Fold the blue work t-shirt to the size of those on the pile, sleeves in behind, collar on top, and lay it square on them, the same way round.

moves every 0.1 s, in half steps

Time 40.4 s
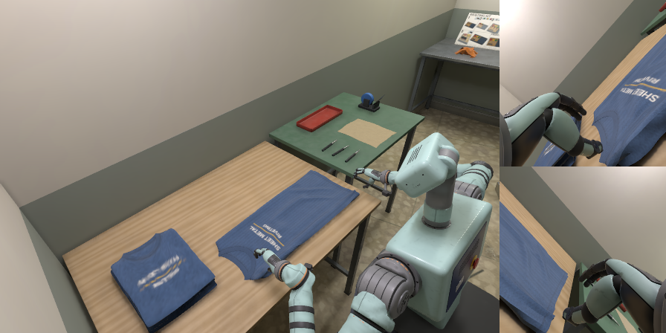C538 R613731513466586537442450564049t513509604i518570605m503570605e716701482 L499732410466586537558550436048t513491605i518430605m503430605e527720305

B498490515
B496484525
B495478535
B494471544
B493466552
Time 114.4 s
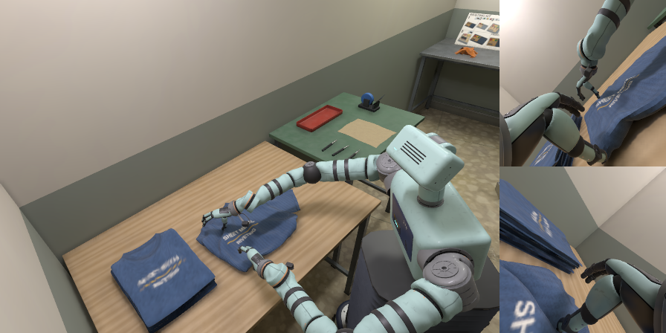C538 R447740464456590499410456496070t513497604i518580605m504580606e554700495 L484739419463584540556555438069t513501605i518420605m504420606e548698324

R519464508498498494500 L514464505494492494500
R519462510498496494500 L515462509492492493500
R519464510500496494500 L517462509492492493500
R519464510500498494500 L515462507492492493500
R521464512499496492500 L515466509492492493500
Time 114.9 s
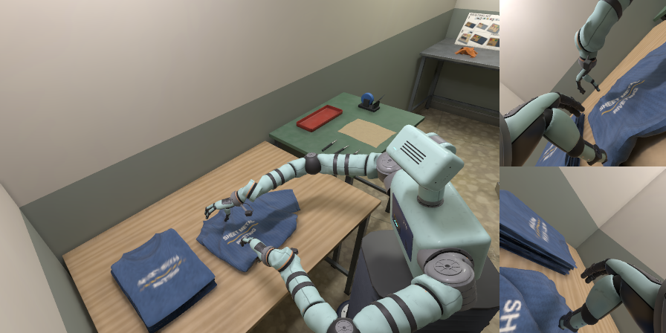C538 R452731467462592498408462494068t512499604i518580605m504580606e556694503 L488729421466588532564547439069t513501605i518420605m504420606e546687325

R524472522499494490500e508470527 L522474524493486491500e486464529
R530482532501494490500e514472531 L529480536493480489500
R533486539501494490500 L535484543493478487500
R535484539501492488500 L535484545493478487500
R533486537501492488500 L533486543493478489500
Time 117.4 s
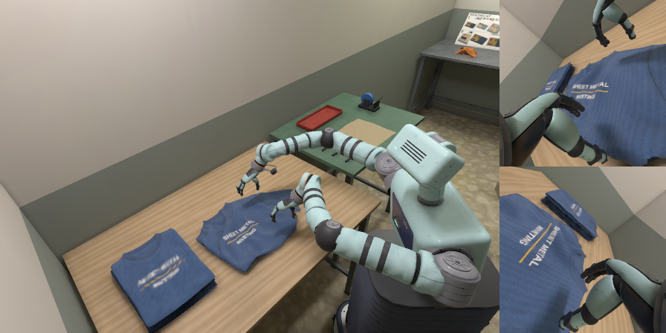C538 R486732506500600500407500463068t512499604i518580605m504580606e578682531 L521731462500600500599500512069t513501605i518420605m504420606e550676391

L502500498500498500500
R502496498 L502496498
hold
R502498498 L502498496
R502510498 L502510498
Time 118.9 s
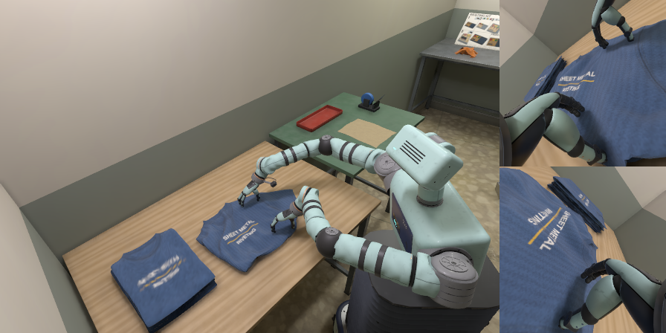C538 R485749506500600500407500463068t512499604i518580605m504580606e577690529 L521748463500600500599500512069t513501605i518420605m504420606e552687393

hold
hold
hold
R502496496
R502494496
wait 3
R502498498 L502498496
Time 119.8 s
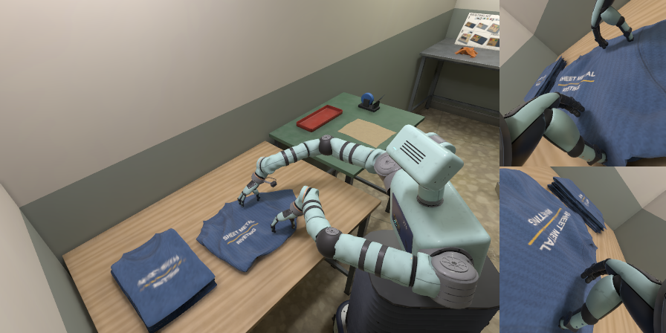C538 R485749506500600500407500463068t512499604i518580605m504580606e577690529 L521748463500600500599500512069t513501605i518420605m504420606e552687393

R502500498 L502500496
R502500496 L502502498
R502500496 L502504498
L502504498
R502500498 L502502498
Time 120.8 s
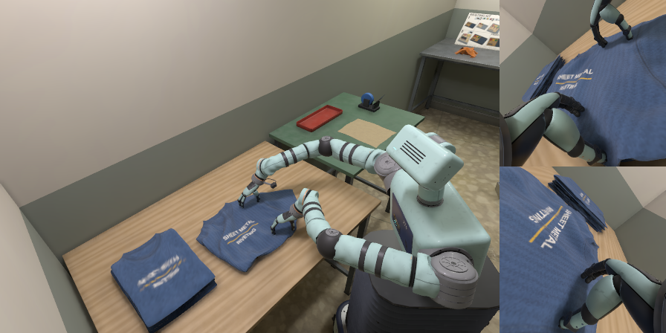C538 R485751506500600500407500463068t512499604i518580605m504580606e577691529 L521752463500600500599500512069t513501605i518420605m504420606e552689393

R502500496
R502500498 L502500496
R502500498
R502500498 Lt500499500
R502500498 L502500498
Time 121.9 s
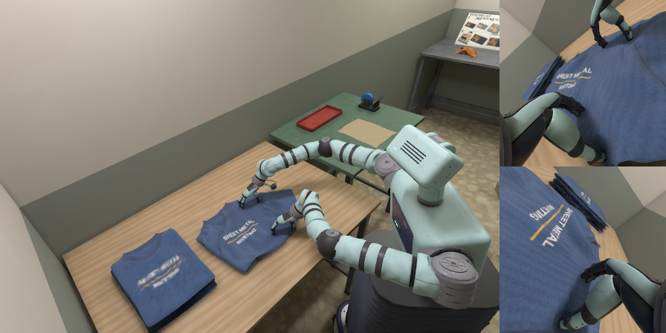C538 R485753506500600500407500463069t513499604i518580605m504580605e576692529 L521753463500600500599500512068t513501605i518420605m503420605e553689394

R502502498 L502500498m500500499
R504500498502498500500
R504502498 L502502498
R502502498500500500500t500500501m500499501
R502502498 Lm500500501
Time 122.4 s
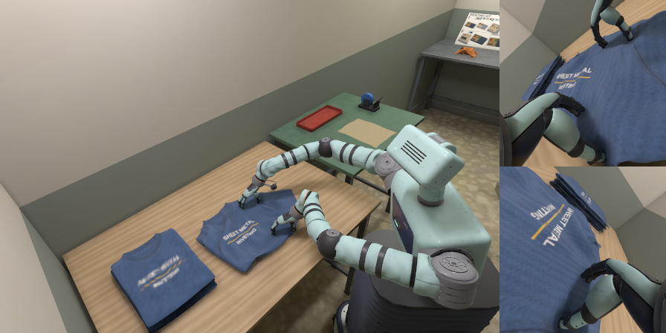C538 R485753506500600500407500462069t513499605i518580605m503580605e576692529 L521753463499600500599501512068t513501605i518420605m503420604e553690394

R502504498 L502502498t500501499i500501500
hold
Rt500501500i500497500m500498500 L500504498
Rt500506501i500494501m500497500
Rt500511501i500491501m500495500 Lm500500501
Lt500500501
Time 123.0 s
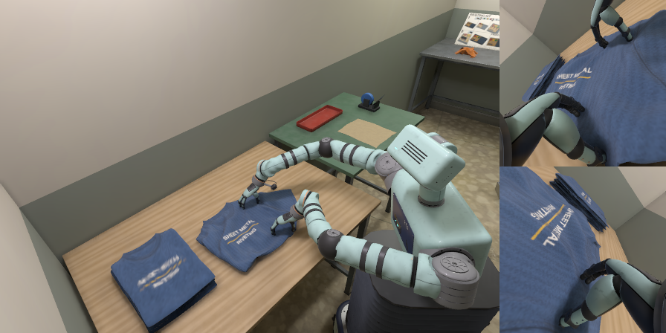C538 R485753506500600500407500462061t512502606i518575606m503577605e576692528 L521753463499600500599501512069t513502604i518420605m503421605e553690394

Rt500508500i500495500
Rt500504500i500498500
Rt500501500i500499500 Lt500499500
Rt500500499
Lt500498500i500503500m500502501
Rt501511500i500493500m500496500 Lt500494500i500506500m500505500
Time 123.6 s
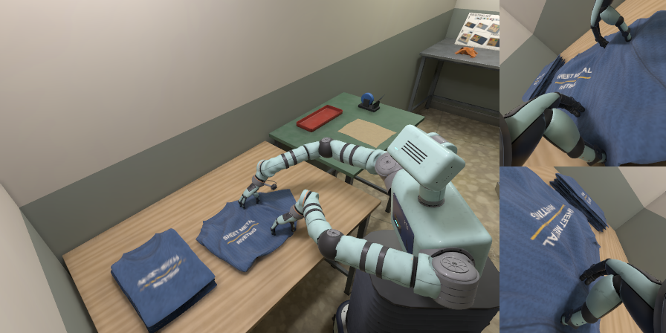C538 R485753506500600500407500462058t512504605i518573606m503575605e576692528 L521753463499600500599501512067t513501604i518422605m503421605e553690394

R502504498t502525497i500483498m500491499 L502502498m500505500
Rt502534493i500477496m500487498 Lt500494500i500506500m500505500
Rt503532491i500477495m500485498 Lt500494500i500506500m500505500
Rt502524491i499480494m500485498 L504502498t500494500i500506500m500505500
Ri499484495m500487498 Lt500495500i500506500m500505500
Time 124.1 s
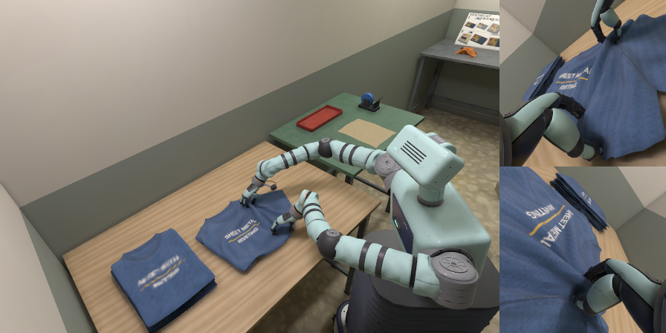C538 R485753505500600500407500462007t514534600i517552603m503555603e576692528 L520753463499600500599501512053t513493604i518428605m503427604e553690394

Rt502515494i499484495m500490499 Lt500495500i500506500m500505501
R504502500t502516492i500483494m500491498 Lt500495500i500506500m500505501
R504504500t502518491i500482493m500491498 Lt500495500i500506500m500505500
Rt502519491i499481493m501491498 Lt500496500m500505500
Ri499481492m501491497 Lt500496500i500505500m500505500
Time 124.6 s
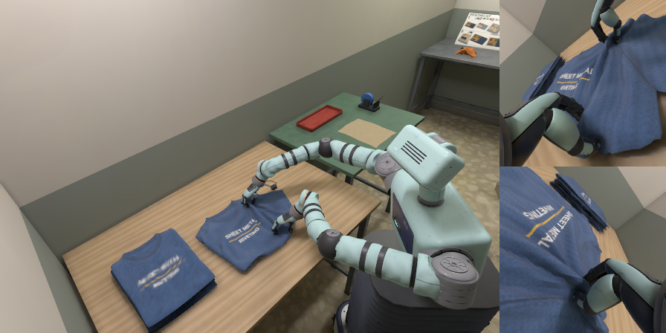C538 R485753505500600500407500462004t514534601i516551604m503551604e576692529 L520753463499600500599501512043t513487604i518432605m503432605e553690394

Rt503521490i501480492m501490497 L504504498t500496500i500505500
Rt504522489i503479492 Lt500496500m500504500
Rm500490496 Lt500496500i500505500m500504500
Rt504523489i502479491 Lt500496500m500504500
Rt503524488i501479490m500490495 Lt500496500i500505500m500504500
Lt500496500m500504500
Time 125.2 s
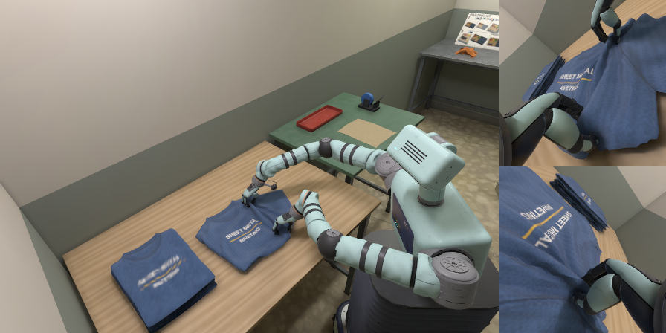C538 R485753506499600500407499462004t514533602i517550605m504549604e576692529 L520753463499600500599501512034t513483604i518436605m504436605e553690394

Ri499478490m500490496 Lt500496500i500505500m500504500
Lt500496500m500504500
R502504498t503525487 L504502498t500496500i499505500m500504500
Rt503526487m501489495 Lt499496500i499505500m500504500
L504504498t499496500i500506500m500504500
Rm500489495 Lt500496500i500506500m500505500
Ri499478489 Lt500495500i500502500m500505500
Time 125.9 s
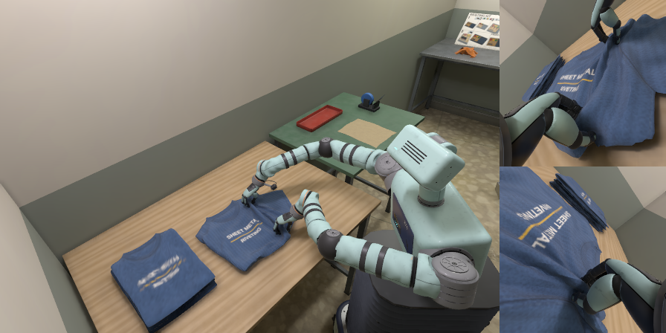C538 R485753505500600500407500462003t514533602i517549605m504548605e576692528 L521753463499600500599501512020t513475605i518441606m504443605e553690394

Ri499477489 Lt500495500m500505500
Rt503527486 L502504498t500494500m500505500
Lt500494499m500501499
Rm501489495 L504504498t500493499
R504504500
Lt500495500m500501500
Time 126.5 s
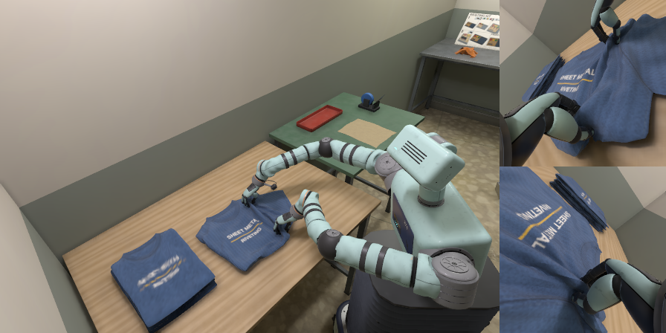C538 R485753505500600500407500462003t514532603i517549606m503548605e576692529 L520753463499600500599501512013t513468605i518441606m503444605e553690394

Lt500495500m500500501
Lt500494500
L502502498t500493499
R502506500 Lt500493498i500506499m500503499
Lt501480492i499516496m500509497
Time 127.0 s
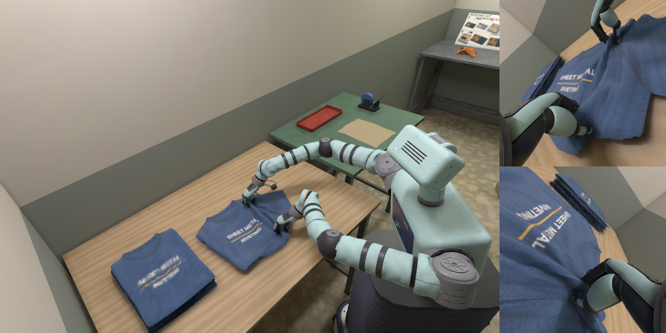C538 R485753506500600500407500462003t514532603i517549606m503548605e576692528 L520753463499600500599501512008t513463605i518442606m503444605e553690394

Lt503469484i499523492m500513495
L504504498t504466481i499524490m501513495
hold
R504504500
Li492519492m499513495
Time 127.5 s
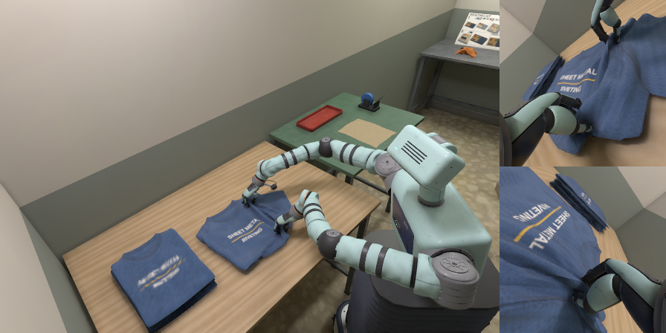C538 R485753506500600500407500462003t514532603i517549606m503548605e576692529 L521753463499600500599501512002t514462605i526448604m505445605e553690394

Lm499513495
R504506498
hold
R504504498 Li494520492
hold
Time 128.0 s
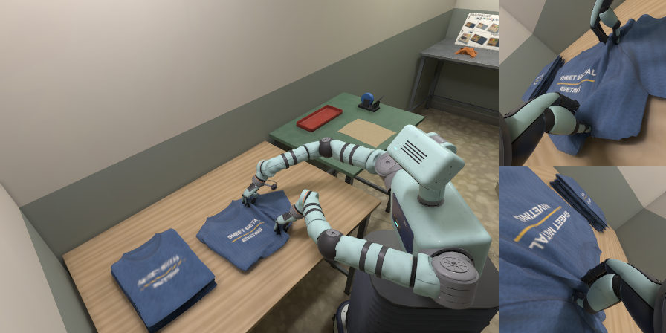C538 R485753505500600500407500462003t514532603i517549606m503548605e577692529 L521753463499600500599501512002t511461605i518447605m503446605e553690394

L502504498
Li500521491
hold
R504504498
L502502496
R504506498
hold
R504504498
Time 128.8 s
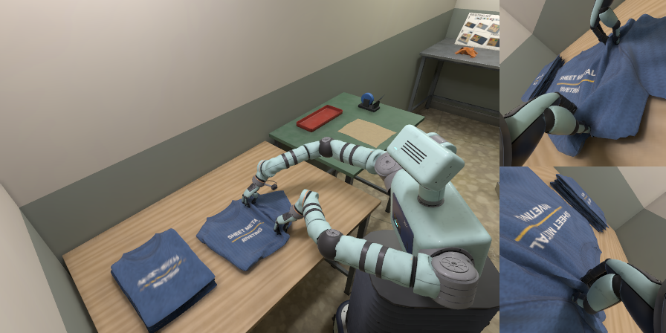C538 R486753505500600500407500462003t514532603i517549606m503548605e577692529 L521753463499600500599501512002t510461604i513446605m503446605e553690394

L502504498
hold
R504506496
hold
R504504498
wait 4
R502506498
hold
hold
R504504498 L500504498
hold
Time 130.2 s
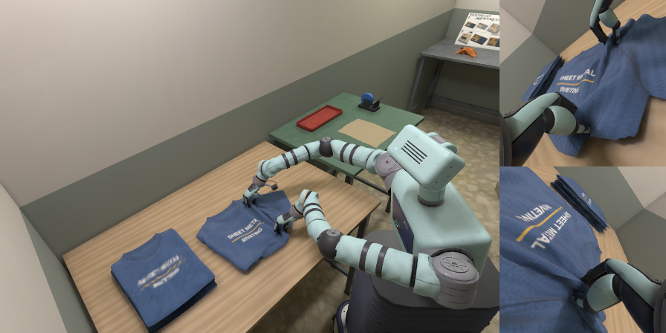C538 R486753505500600500407500462003t514532603i517549606m503548605e577692529 L520753463499600500599501512002t510461605i513447605m503446605e553690394

hold
hold
R502496498 L502494496
R500486496500500500500 L500484496
R500478496500500502500 L500478496502498502500
R500470496500500504500m501489494 L500470494
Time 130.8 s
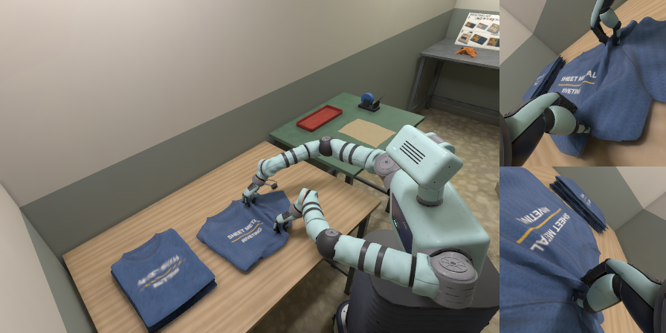C538 R486751505499600500407499462003t514532603i517549606m503547605e577691530 L520751463499600500599501512002t510461605i513446605m503447605e552688393

R499460492498502506500 L501460492500500506500
R497452490495502510500 L497454490499502510500
R495448490495500510500 L495450490499502512500
R493448489495500510500 L495448490497500512500
R493448489495500512500 L495448490497500510500
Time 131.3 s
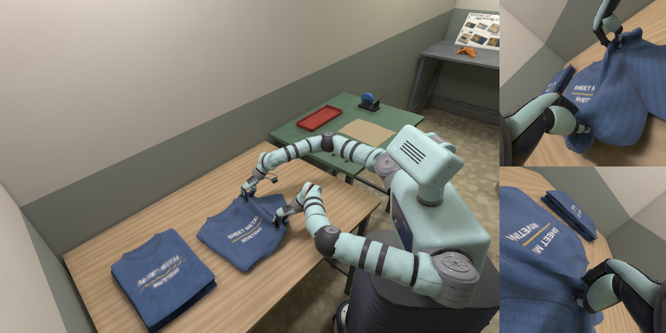C538 R484739503491600496407491463003t514532603i518549606m505548605e579687532 L518738461490599499599510511002t510461604i513446605m503446605e550681391

R493448487495500512500i499476488 L495450490499500510500
R493448489497502512500 L495448490499500512500
R493448487497502512500 L495448490499500512500
R493448487495502512500 L495450490499500512500
R495452490495500510500 L495454490497502512500
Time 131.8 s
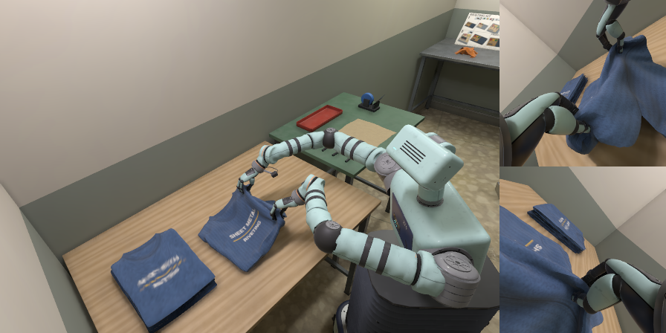C538 R481726500481598493409480465003t514533603i517549606m505548605e581683533 L516726459480598499597520511002t510461604i513446605m503446605e549673388

R498470494498500506500i499476488 L499470492
R500488496 L500488496500500502500
hold
Rm499488494
hold
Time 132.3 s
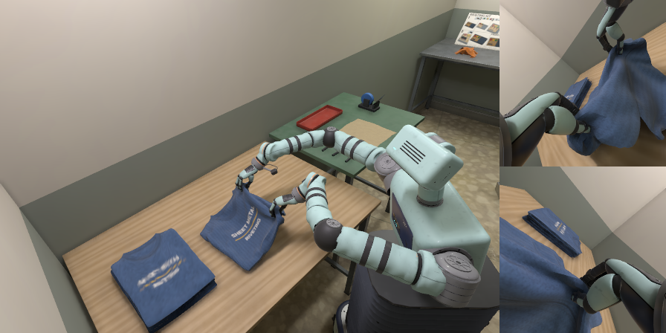C538 R480721499478597491409476465003t515533603i518549606m505548605e581682533 L515721458476597498597524510002t510461604i513446605m503446605e548671387

Rt502528486
L504496496
hold
Rt503528485
Ri498475488 L502498496
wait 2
Rm499487493
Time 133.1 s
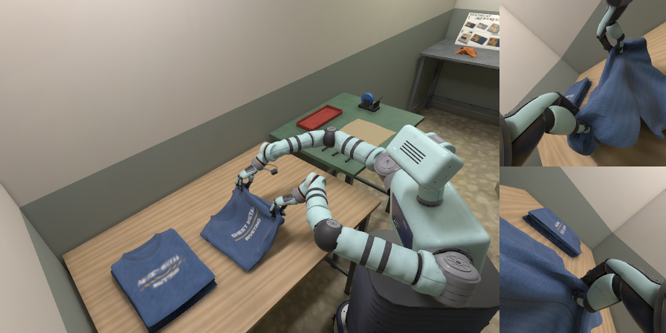C538 R480721499478597491409476465003t514533603i517549606m505548606e581682533 L515721458476597498597524510002t510461604i513446605m503447605e548671387

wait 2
Rt503529485i499474487
hold
Rt503529484m503488494
Ri499474487
hold
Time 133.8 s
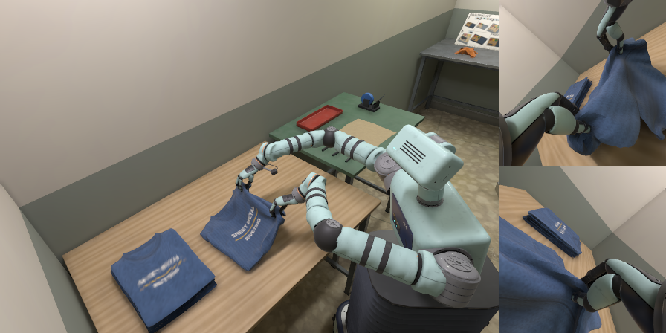C538 R480721499478597491409476465003t514533603i517549606m505547606e581682533 L515721458476597498597524510002t510461604i513446605m503447605e548671387

hold
Rm499487493
hold
R498478494500500506500 L500478494500500506500
R493452489497500512500 L495452490499500512500e502470498
R491436487495502514500 L493438485499500514500
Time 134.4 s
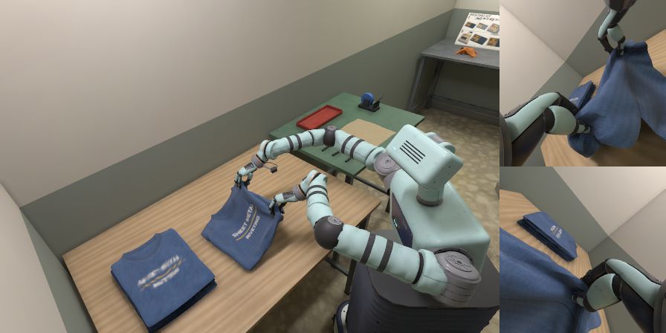C538 R478715498473596490411471466003t515533603i518549606m506547606e581681533 L514715457471596497595529510002t510461604i513446605m503447605e548667387

R491434487495502514500 L493436485499500514500
R489436487495502514500e492482495 L493438487499502514500
R489438489495502512500 L493438487497502514500
R489438487495500514500 L493438487497500512500
R489436487495500514500 L493436485499500514500
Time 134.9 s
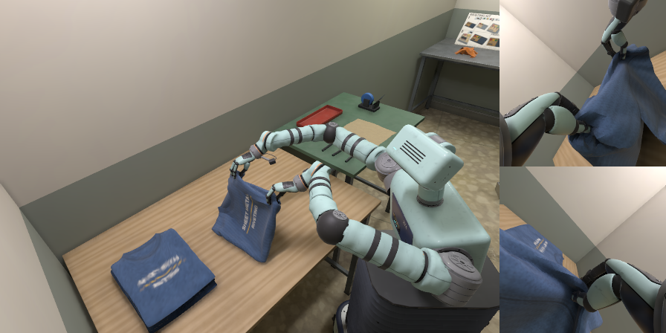C538 R475700495462592486414460468003t515533603i518549607m506548606e580676533 L511700454460592496591540508002t510461604i513446605m503447605e549658383

R491438487495502514500 L493438485499502514500
R491436487497502514500 L493438485499502514500
R489438487497502514500 L493438485499500514500
R489438487495502514500 L493438487499500514500
R495434492495502512500 L497436492499502512500
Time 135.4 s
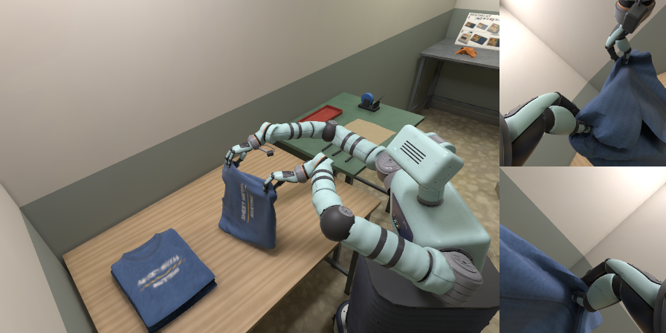C538 R470681492450585483420447472002t515533603i518549606m506548606e578672531 L507681451448585496585553506002t511461604i513446605m503447605e550650380

R502432496497502510500 L502432496499500510500
R506430500497502510500 L506430498499500510500
R506428500497502510500 L508430499499500510500
R506430500497500510500 L508430499501500510500
R504430498497500510500 L506430498501500510500
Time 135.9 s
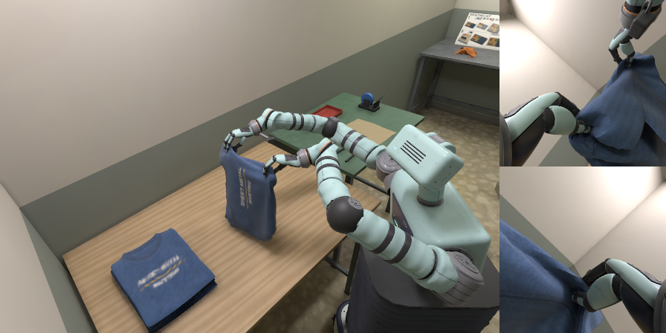C538 R471663493443580481424440474002t515533603i518549606m506548606e578667530 L508663451440580496580560506002t511460604i513446605m503447605e553642379

R504432498497502510500 L506432498499500510500
R506432500497502510500e493480491 L506430498499500510500
R506430500497502510500e497476492 L506430498499500510500
R506430500497502510500 L508430499499500510500
R506430498497502510500 L508432499499500510500
